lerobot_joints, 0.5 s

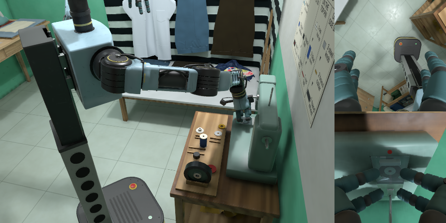R joints 78 25 -108 57 72 -62 -3, 623 -249 51, 23 -23 -95, 70 71 0, 27, tips 19 -22 110, 19 21 109, -19 18 108, -19 -18 108. L joints 159 59 -127 105 127 -107 130, 382 293 474, 0 0 -100, 0 -100 0, 112, tips 19 66 131, 19 -66 131, -19 -66 131, -19 66 131. Torso joints 721. Base. Camera -116 -927 819, 36 72 -59, 87 -48 -5
{"right_j1.pos": 78.2, "right_j2.pos": 24.8, "right_j3.pos": -108.0, "right_j4.pos": 56.9, "right_j5.pos": 72.2, "right_j6.pos": -62.3, "right_j7.pos": -3.0, "right_grip.pos": 24, "right_thumb_x.pos": 18.6, "right_thumb_y.pos": -22.0, "right_thumb_z.pos": 109.7, "right_index_x.pos": 18.6, "right_index_y.pos": 21.4, "right_index_z.pos": 109.3, "right_middle_x.pos": -18.6, "right_middle_y.pos": 18.1, "right_middle_z.pos": 107.7, "right_ring_x.pos": -18.6, "right_ring_y.pos": -18.1, "right_ring_z.pos": 107.7, "left_j1.pos": 158.6, "left_j2.pos": 59.1, "left_j3.pos": -126.6, "left_j4.pos": 104.6, "left_j5.pos": 126.5, "left_j6.pos": -106.7, "left_j7.pos": 130.1, "left_grip.pos": 100, "left_thumb_x.pos": 18.6, "left_thumb_y.pos": 66.1, "left_thumb_z.pos": 131.1, "left_index_x.pos": 18.6, "left_index_y.pos": -66.1, "left_index_z.pos": 131.0, "left_middle_x.pos": -18.6, "left_middle_y.pos": -66.1, "left_middle_z.pos": 131.0, "left_ring_x.pos": -18.6, "left_ring_y.pos": 66.1, "left_ring_z.pos": 131.0, "t1.pos": 720.8, "forward.pos": 0.0, "left.pos": 0.0, "turn_left.pos": 0.0}

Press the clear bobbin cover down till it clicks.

{"right_j1.pos": 75.4, "right_j2.pos": 21.6, "right_j3.pos": -106.8, "right_j4.pos": 47.9, "right_j5.pos": 73.5, "right_j6.pos": -59.9, "right_j7.pos": -8.3, "right_grip.pos": 24, "right_thumb_x.pos": 18.6, "right_thumb_y.pos": -22.4, "right_thumb_z.pos": 108.9, "right_index_x.pos": 18.6, "right_index_y.pos": 22.1, "right_index_z.pos": 109.4, "right_middle_x.pos": -18.6, "right_middle_y.pos": 21.3, "right_middle_z.pos": 108.2, "right_ring_x.pos": -18.6, "right_ring_y.pos": -21.3, "right_ring_z.pos": 108.2, "left_j1.pos": 158.2, "left_j2.pos": 58.7, "left_j3.pos": -126.6, "left_j4.pos": 104.3, "left_j5.pos": 126.5, "left_j6.pos": -106.6, "left_j7.pos": 129.9, "left_grip.pos": 100, "left_thumb_x.pos": 18.6, "left_thumb_y.pos": 66.1, "left_thumb_z.pos": 131.1, "left_index_x.pos": 18.6, "left_index_y.pos": -66.1, "left_index_z.pos": 131.0, "left_middle_x.pos": -18.6, "left_middle_y.pos": -66.1, "left_middle_z.pos": 131.0, "left_ring_x.pos": -18.6, "left_ring_y.pos": 66.1, "left_ring_z.pos": 131.0, "t1.pos": 720.7, "forward.pos": 0.0, "left.pos": 0.1, "turn_left.pos": 0.0}
